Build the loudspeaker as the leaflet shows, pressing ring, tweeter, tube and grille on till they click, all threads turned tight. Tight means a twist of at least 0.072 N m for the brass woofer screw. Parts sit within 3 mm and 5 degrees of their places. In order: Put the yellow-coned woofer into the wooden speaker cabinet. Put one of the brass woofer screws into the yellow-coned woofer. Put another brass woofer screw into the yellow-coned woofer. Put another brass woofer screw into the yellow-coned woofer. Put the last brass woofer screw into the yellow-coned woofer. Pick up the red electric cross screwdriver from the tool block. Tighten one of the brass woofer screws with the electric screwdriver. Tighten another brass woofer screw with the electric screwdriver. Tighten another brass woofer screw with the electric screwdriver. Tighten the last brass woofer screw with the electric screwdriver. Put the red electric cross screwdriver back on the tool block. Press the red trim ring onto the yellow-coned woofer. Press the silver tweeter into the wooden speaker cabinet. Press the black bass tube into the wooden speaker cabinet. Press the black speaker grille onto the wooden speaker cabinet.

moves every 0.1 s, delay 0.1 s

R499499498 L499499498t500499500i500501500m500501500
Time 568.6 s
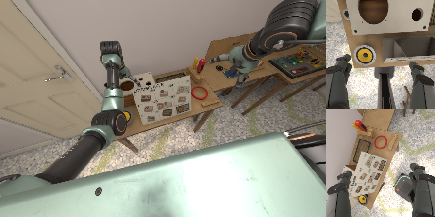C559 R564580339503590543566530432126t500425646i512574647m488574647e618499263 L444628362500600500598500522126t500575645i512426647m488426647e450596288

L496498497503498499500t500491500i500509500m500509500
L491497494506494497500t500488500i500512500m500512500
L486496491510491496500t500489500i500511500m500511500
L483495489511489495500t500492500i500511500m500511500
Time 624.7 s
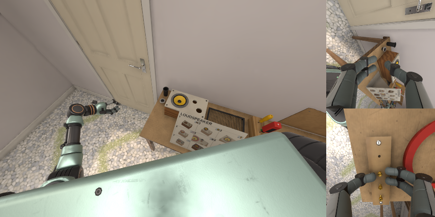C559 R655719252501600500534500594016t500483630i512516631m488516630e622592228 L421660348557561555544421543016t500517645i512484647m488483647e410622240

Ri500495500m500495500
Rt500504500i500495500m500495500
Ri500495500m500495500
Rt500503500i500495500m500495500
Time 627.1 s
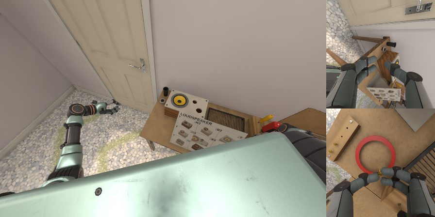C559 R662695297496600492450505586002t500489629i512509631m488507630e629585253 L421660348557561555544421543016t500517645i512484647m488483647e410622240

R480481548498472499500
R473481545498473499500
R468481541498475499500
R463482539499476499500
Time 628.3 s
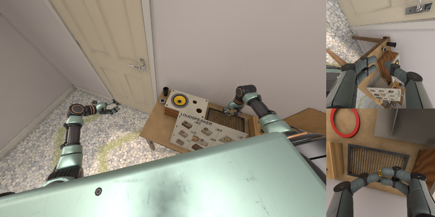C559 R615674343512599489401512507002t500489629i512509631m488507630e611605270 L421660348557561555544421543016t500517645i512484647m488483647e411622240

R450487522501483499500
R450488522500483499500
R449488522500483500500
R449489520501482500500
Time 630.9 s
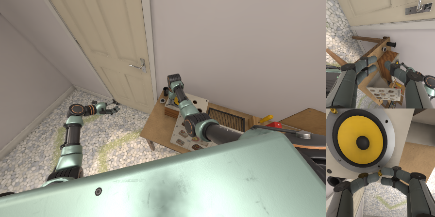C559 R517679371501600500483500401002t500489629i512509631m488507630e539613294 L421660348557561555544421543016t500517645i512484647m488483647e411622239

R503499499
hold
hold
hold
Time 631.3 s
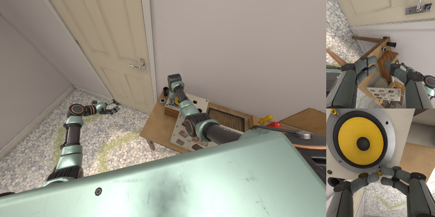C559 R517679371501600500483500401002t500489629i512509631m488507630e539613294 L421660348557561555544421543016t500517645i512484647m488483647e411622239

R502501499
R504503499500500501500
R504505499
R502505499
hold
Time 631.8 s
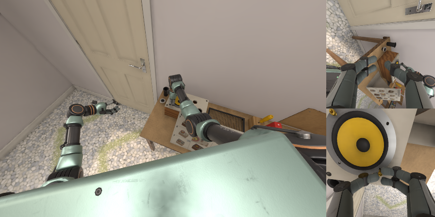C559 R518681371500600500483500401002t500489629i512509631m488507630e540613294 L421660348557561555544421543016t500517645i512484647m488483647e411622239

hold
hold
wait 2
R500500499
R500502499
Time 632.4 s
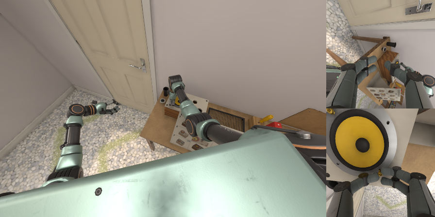C559 R518682371500600500483500401002t500489629i512509631m488507630e540613295 L421660348557561555544421543016t500517645i512484647m488483647e411622239

R500502499
R500502498
R500502498
R501502498
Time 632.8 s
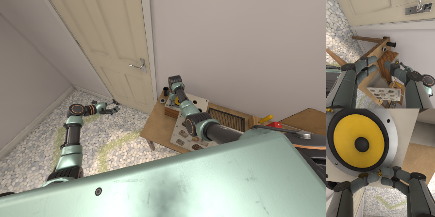C559 R518683371500600500483500401002t500489629i512509631m488507630e540613295 L421660348557561555544421543016t500517645i512484647m488483647e411622239

R501502499
R501502499
R501502499
R501503499
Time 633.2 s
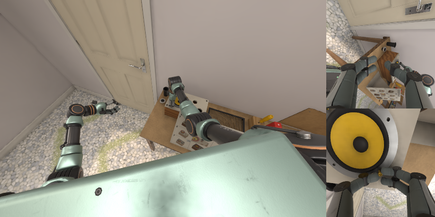C559 R518684371500600500483500401002t500489629i512509631m488507630e540613295 L421660348557561555544421543016t500517645i512484647m488483647e411622239

hold
hold
hold
Ri500499500
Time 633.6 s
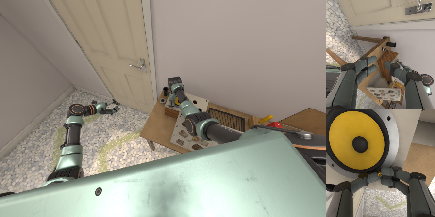C559 R518685371500600500483500401002t500489629i512509630m488507630e540613295 L421660348557561555544421543016t500517645i512484647m488483647e411622239

Rt500500501i500500501
Rt500498500i500502500m500502500
Rt500497500i500503500m500503500
Rt500495500i500505500m500505500
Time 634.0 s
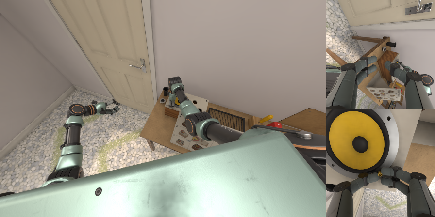C559 R518685371500600500483500401005t500487629i512510630m488509630e540612295 L421660348557561555544421543016t500517645i512484647m488483647e411622239

Rt500494500i500507500m500507500
Rt500494500i500507500m500506500
Rt500495501i500507501
Rt500496501
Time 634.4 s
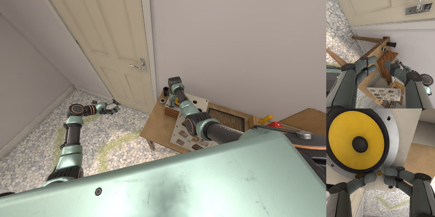C559 R518685371500600500483500401017t500482629i512517630m488515630e540613295 L421660348557561555544421543016t500517645i512484647m488483647e411622239

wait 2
Ri500501501
Rt500501501i500500501
Rt500502500
hold
R501496499
R501490499
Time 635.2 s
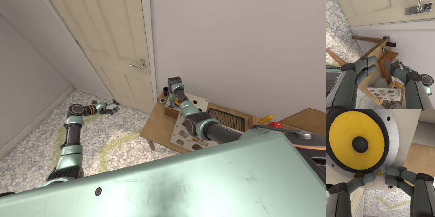C559 R518684371500600500483500401018t500482629i512518631m488516630e540613295 L421660348557561555544421543016t500517645i512484647m488483647e411622239

R503482498500501500500i500499500m500501500
R507477497500502500500
R519476496500506499500
R535479493501512499500
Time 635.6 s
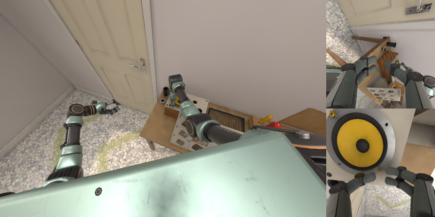C559 R520677370500600500481500402018t500482629i512517631m488516631e542615293 L421660348557561555544421543016t500517645i512484647m488483647e411622239

R548484490501517499500
R553488489501520499500
R555489490501520499500
R555490489501520499500
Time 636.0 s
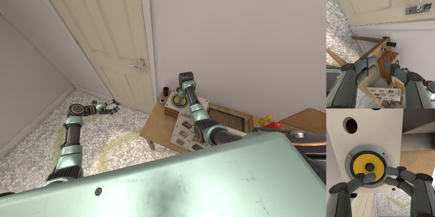C559 R539671367502600502457502410018t500482629i512517631m488516631e556620287 L421660348557561555544421543016t500517645i512484647m488483647e411622239

R555491489502520499500
R553492489502520499500
R554493488502520499500
R555494487502520499500
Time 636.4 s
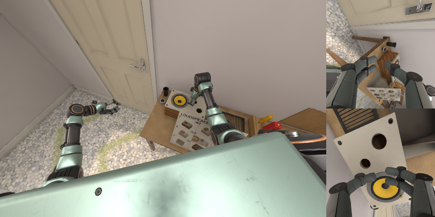C559 R562668363504600504432506426018t500482629i512517631m488516631e576620282 L421660348557561555544421543016t500517645i512484647m488483647e411622239

R555496486502520500500
R555498486501521500500
R553501484501521501500
R554503483501522501500
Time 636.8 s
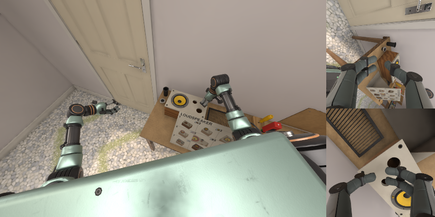C559 R585667358506600504414507450018t500482629i512517631m488516631e598614275 L421660348557561555544421543016t500517645i512484647m488483647e411622240

R553505481501522501500
R552507479501522502500
R551510478501522502500
R549512478501521502500
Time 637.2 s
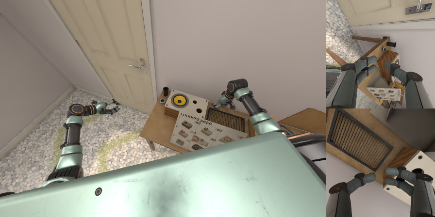C559 R607670350505600504402505480018t500482629i512517631m488516631e615602268 L421660348557561555544421543016t500517645i512484647m488483647e411622240

R549515476500522502500
R545517475499521503500
R544520473499521503500
R543521472499521503500
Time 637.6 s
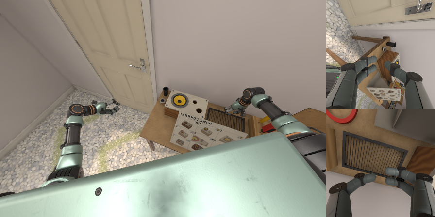C559 R630678339501600502401501515018t500482629i512517631m488516631e624592263 L421660348557561555544421543016t500517645i512484647m488483647e410622240

R542522469498522503500
R539522467498523503500
R536522464498524502500
R533520461498525501500
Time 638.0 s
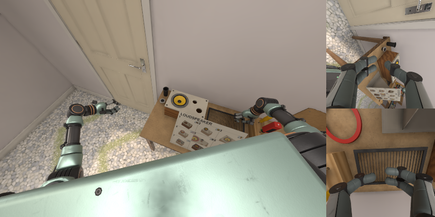C559 R646688326497600500412498547018t500482629i512517631m488516631e625590260 L421660348557561555544421543016t500517645i512484647m488483647e410622240

R530519456498526501500
R527516453498527500500
R523514451499528500500
R518512448499529499500
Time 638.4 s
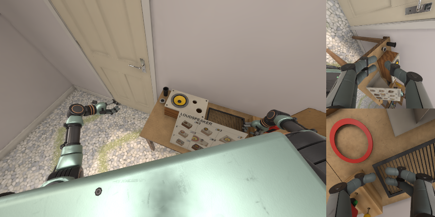C559 R658696307496600499437498578018t500482629i512517631m488516631e627588254 L421660348557561555544421543016t500517645i512484647m488483647e410622240

R513509447499528499500
R508507445499528499500
R504505444499528499500
R501504444499527498500
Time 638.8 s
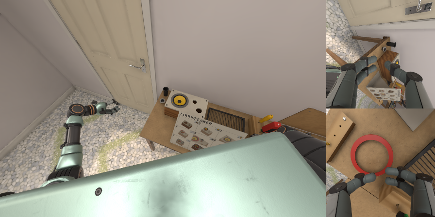C559 R663699287496600499469500595018t500482629i512517631m488516631e631581245 L421660348557561555544421543016t500517645i512484647m488483647e410622240

R500504444500527498500
R500506442500528498500
R500509445500527499500
R499513448500525499500
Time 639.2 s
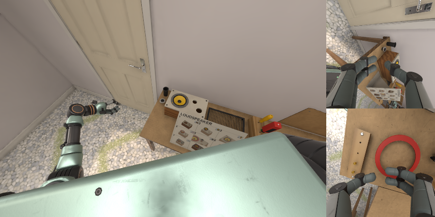C559 R663702261499600499514501599018t500482629i512517631m488516631e632576236 L421660348557561555544421543016t500517645i512484647m488483647e410622240

R500515458500520499500
R500516473500513499500
R499513487500506499500
R499506495500502500500
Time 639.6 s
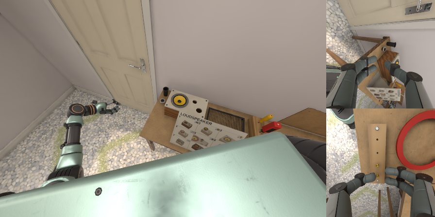C559 R663708250500600500534500594018t500482629i512517631m488516631e628582229 L421660348557561555544421543016t500517645i512484647m488483647e410622241

hold
hold
hold
hold
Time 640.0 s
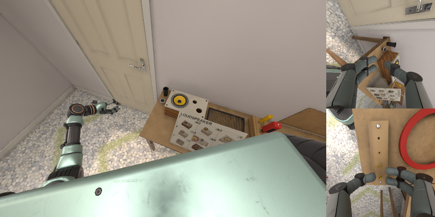C559 R664709249500600500534500594018t500482629i512517631m488516631e627583229 L421660348557561555544421543016t500517645i512484647m488483647e410622240

hold
hold
R498499500
hold
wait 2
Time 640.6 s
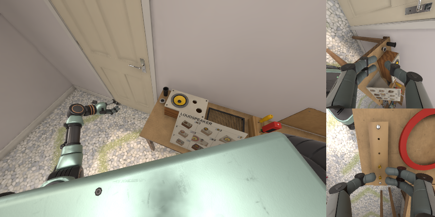C559 R663709249500600500534500594018t500482629i512517631m488516631e627583229 L421660348557561555544421543016t500517645i512484647m488483647e410622240

R499506498
R499513498
R499516499
R499516500500500499500
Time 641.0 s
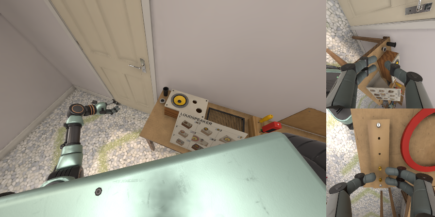C559 R663714249500600500534500594018t500482629i512517631m488516631e624589229 L421660348557561555544421543016t500517645i512484647m488483647e410622240

R499513499
R499510499
hold
hold
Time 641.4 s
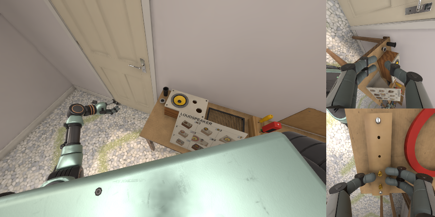C559 R663718249500600500534500594018t500482629i512517631m488516631e621595231 L421660348557561555544421543016t500517645i512484647m488483647e410622240

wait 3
R500499499
R501499498
hold
hold
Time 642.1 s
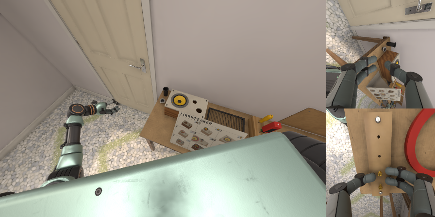C559 R663718248500600500534500594018t500482629i512517631m488516631e621595231 L421660348557561555544421543016t500517645i512484647m488483647e410622240

hold
Rt500505500i500495500m500495500
hold
Ri500495500m500495500
Rt500503501i500495500m500495500
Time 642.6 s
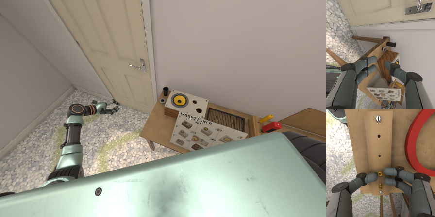C559 R663718248500600500534500594008t500487629i512512631m488512631e621595231 L421660348557561555544421543016t500517645i512484647m488483647e410622240

Rt500503501i500495500m500495500
Rt500503500i500495500m500495500
Rt500504500i500494500m500495500
Rt500500499i500499499m500500499
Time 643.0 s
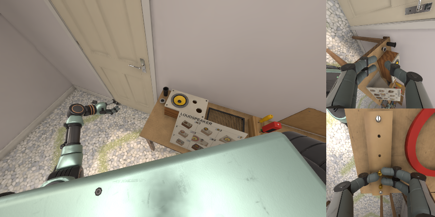C559 R663718248500600500534500594001t500489630i512508632m488506631e621595231 L421660348557561555544421543016t500517645i512484647m488483647e411622240

hold
Rm500502500
hold
Rt500501499i500499499
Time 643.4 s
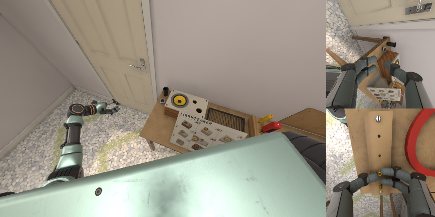C559 R663718248500600500534500594003t500488629i512509631m488508630e621595231 L421660348557561555544421543016t500517645i512484647m488483647e410622240

Rm500499500
R500496499t500501500
R500491499
R500485500
